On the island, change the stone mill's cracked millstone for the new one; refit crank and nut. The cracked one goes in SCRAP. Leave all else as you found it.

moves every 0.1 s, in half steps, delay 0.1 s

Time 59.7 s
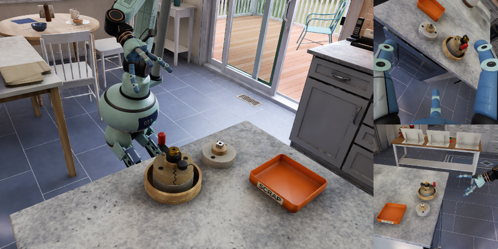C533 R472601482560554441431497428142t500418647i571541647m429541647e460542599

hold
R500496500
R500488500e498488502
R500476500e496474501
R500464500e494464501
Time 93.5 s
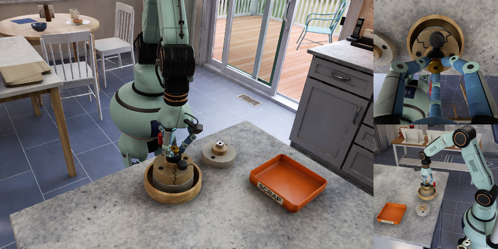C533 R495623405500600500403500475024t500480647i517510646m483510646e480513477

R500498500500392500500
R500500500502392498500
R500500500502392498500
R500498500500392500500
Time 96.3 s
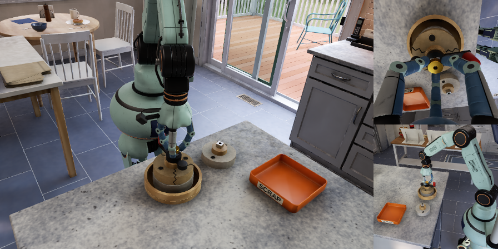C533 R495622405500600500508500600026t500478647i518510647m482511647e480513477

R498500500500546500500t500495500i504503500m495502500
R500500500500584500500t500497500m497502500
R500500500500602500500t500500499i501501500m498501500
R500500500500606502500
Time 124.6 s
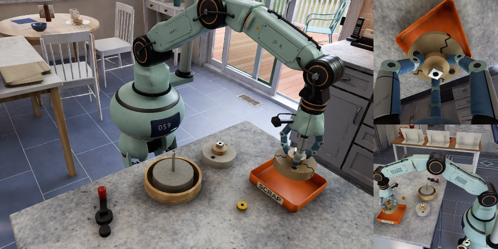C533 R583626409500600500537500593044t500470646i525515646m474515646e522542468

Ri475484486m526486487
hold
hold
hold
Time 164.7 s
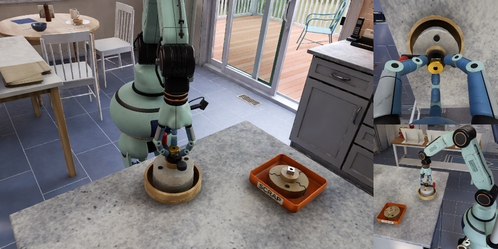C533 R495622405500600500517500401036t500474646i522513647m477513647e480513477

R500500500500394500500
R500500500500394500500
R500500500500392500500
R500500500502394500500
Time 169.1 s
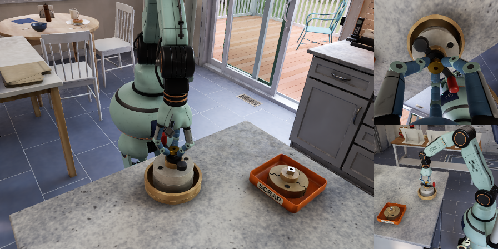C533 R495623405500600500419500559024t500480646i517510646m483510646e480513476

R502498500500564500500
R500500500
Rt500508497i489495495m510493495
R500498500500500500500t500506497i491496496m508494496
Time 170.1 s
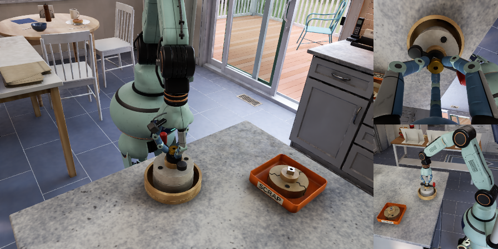C533 R495623405500600500455500589027t500478647i519511647m482510647e480513476

R500500500500416500500
R500500500502398500500t500499500m499501500
R500500500502396498500m499501500
R500500500500394498500
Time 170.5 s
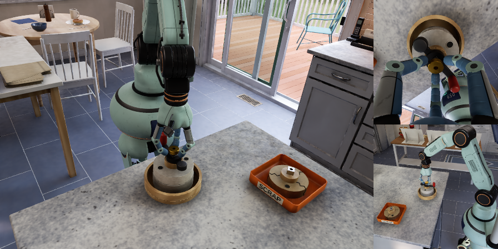C533 R495623405500600500421500561034t500475647i522513647m478512647e480513476

R500500500500394500500
R500500500500394500500
R500500498500394498500
R500500500500394498500
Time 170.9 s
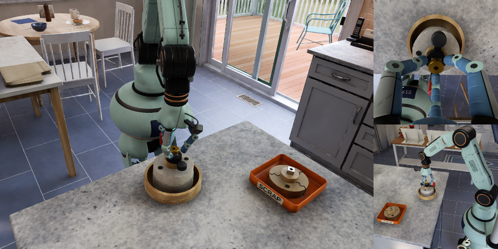C533 R495623405500600500403500476035t500474647i522513647m478513647e480513476

R500500500500394500500
R500500500500396500500
R500500500500394500500
R500500500500394500500
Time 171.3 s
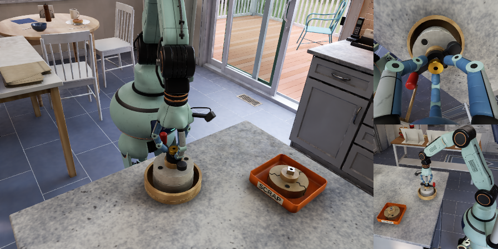C533 R495623405500600500450500414035t500474647i522513647m478513647e480513476

R500500500502396500500
R500500500502394500500
R500500500500394498500
R500500500500394498500
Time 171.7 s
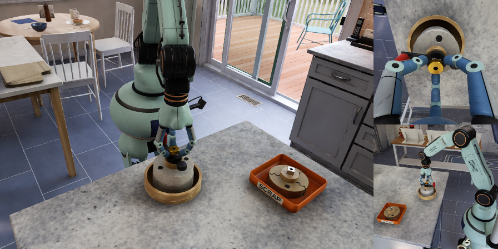C533 R495623405500600500527500404035t500474647i522513647m478513647e480513476

R500500500500394500500
R500500500500396500500
R500500500500394500500
R500500500500394500500
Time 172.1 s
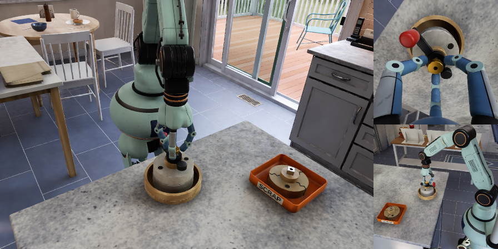C533 R495623405500600500583500444035t500474647i522513647m478513647e480513476

R500500500500394500500
R500500500500394500500
R500500500500394500500
R500500500500394500500
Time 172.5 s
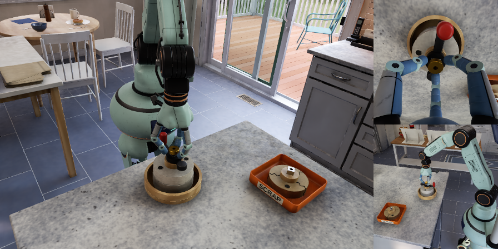C533 R495623405500600500595500531035t500474647i522513647m478513647e480513476

R500500500500396500500
R500500500500394500500
R500500500500400500500t500505500i496497500m505497500
R500500500500428500500
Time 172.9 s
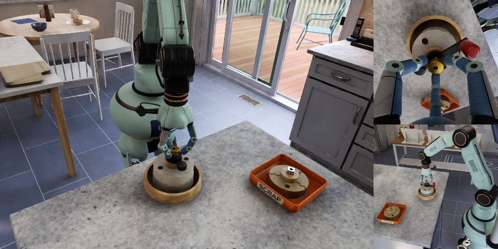C533 R495623405500600500544500590035t500474647i522513647m478513647e480513476

R500500500500458500500t500505500i495497500
R500500500500480500500t500505500i495497500m505497500
R500500500500500500500t500501499i498499499m502499499
R500500500500544500500t500504498i494496497m507497497
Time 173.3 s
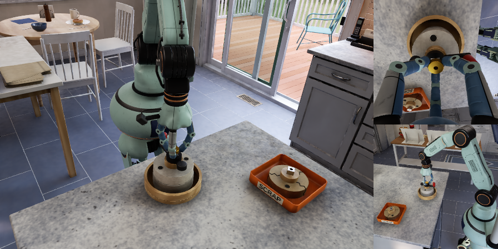C533 R495623405500600500507500600027t500479647i518511647m481510647e480513476

R500500500500586500500t500508496i490493494m511494494
R500500500500606500500t500511495i487493493m513492493
R500500500500610500500t500510496m512492494
R500500500500610500500
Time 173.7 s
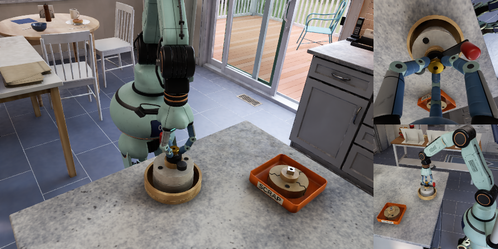C533 R495623405500600500557500582024t500480646i518509646m483510646e480513476

R500498500500608500500i487495494m511492494
R500498500500608500500
R500500500500608500500
R500500500500610500500
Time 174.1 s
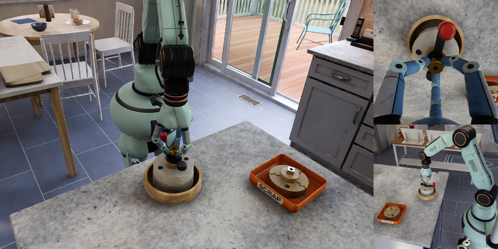C533 R495623405500600500599500514024t500480646i518510646m483510646e480513476

R500498500500610502500
R500498500500608502500
R502500500500608500500
R500500500500608500500
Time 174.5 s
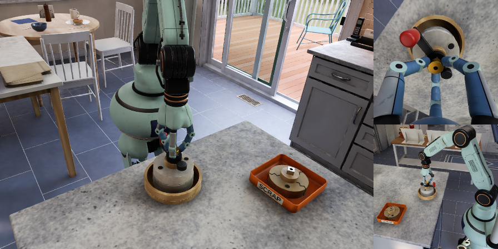C533 R495623405499600500577500437024t500480646i518510646m483510646e480513476

R500498500500608500500
R502498500500610500500
R500500500498608500500
R500500500498610500500
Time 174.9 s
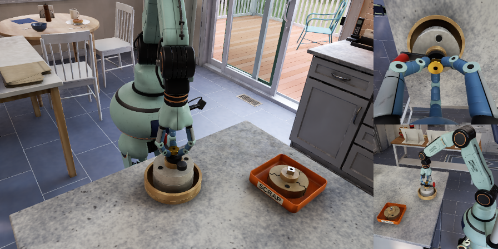C533 R495623405500600500517500401024t500480646i517510646m483510646e480513476

R502498500500610500500
R502500500500608500500
R500500500500608500500
R500498500500608500500
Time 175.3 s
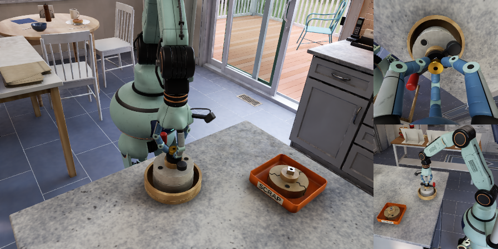C533 R495623405500600500431500428024t500480646i517510646m482510646e480513476

R500500500500608502500
R500500500500608502500
R502498500500608500500
R500498500500608500500
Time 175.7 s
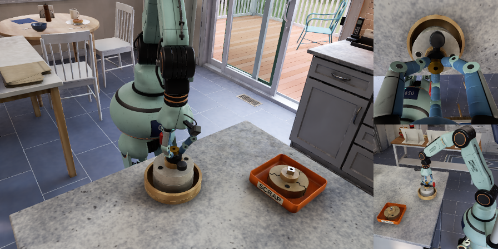C533 R495623405500600500400500491024t500480646i517510646m482510646e480513476

R500500500500608502500
R502500500500608502500
R500498500498600500500
R500498500498562500500
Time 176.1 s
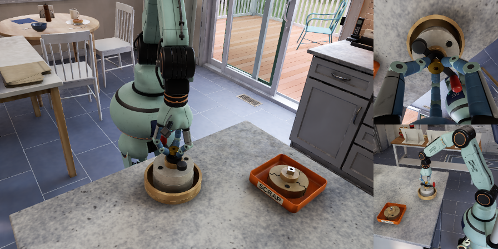C533 R495623405500600500433500574024t500480646i517510646m483510646e480513476

R502500500500524500500
Rt500507497i490494496m510492495
R500498500i490494495
Rt500506497i491495496m508493496
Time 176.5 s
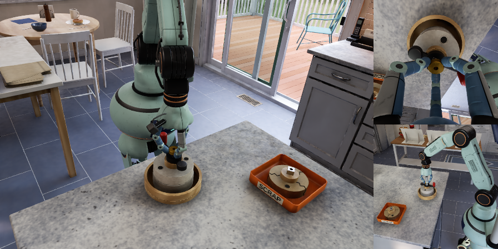C533 R495623405500600500456500590024t500480646i518510646m483510646e480513476

R500500500500498500500t500502499i497498499m503498499
Rt500499500i501501500m499501500
R500498500500496500500t500497500i503502500m497502500
R500500500500488500500t500496500i503502500m496502500
R500500500500454500500
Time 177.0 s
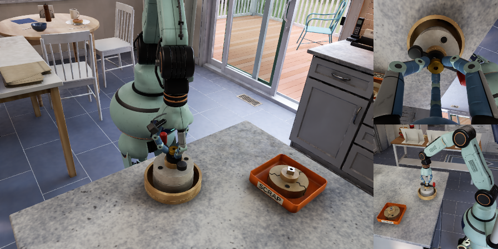C533 R495623405500600500455500589028t500478646i519511647m481511647e480513476

R500500500500416500500i502501500
R500500500500398500500t500499500m499501500
R500500500500394500500t500499500
R500500500500394500500
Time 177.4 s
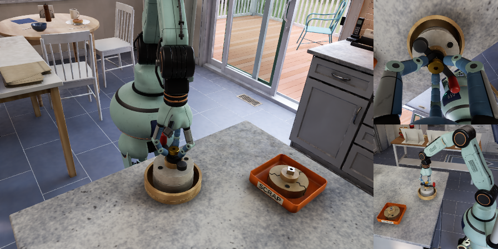C533 R495623405500600500416500554034t500475646i522513647m478513647e480513476

R500500500500394500500
R500500500500394500500
R500500500502394500500
R500500500502394498500
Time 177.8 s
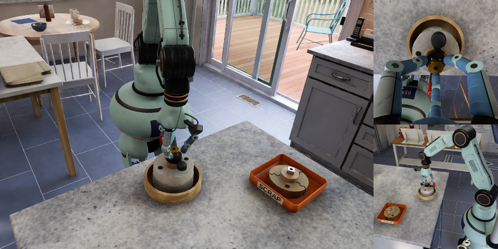C533 R495623405500600500403500476035t500474646i522513647m478513647e480513476

R500500500500394498500
R500500500500394500500
R500500500500394500500
R500500500500394498500
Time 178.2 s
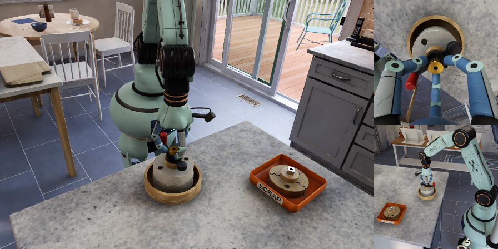C533 R495623405500600500450500414035t500474646i522513647m478513647e480513476

R500500500500396498500
R500500500500394500500
R500500500500394500500
R500500500500394500500
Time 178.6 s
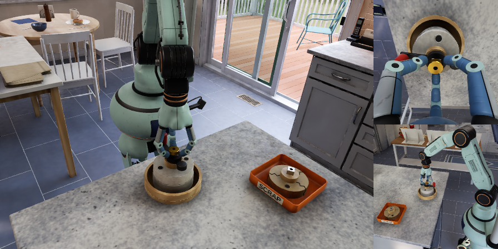C533 R495623405500600500527500404035t500474646i522513647m478513647e480513476

R500500500500394500500
R500500500500394500500
R500500500500394500500
R500500500500394500500
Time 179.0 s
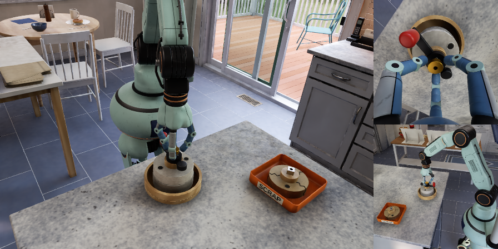C533 R495623405500600500588500452035t500474646i522513647m478513647e480513476

R500500500500394500500
R500500500500394500500
R500500500500396500500
R500500500500394500500
